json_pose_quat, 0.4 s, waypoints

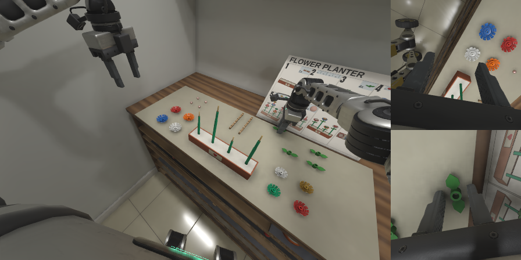R 623 -256 24, 0 0 -100, 98 -20 0, 32. L 440 320 281, 0 0 -100, 98 -17 0, 58. Base. Camera 117 20 468, 65 17 -74, 26 -97 0
{"right": {"position": [0.623, -0.256, 0.024], "rotation": [0.000, 0.774, 0.633, 0.000], "gripper": 0.032}, "left": {"position": [0.440, 0.320, 0.281], "rotation": [0.002, 0.766, 0.643, -0.001], "gripper": 0.058}, "base": [0.000, 0.000, 0.000]}

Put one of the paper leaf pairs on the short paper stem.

{"right": {"position": [0.623, -0.256, 0.025], "gripper": 0.010}, "left": {"rotation": [0.003, 0.767, 0.642, -0.002]}}
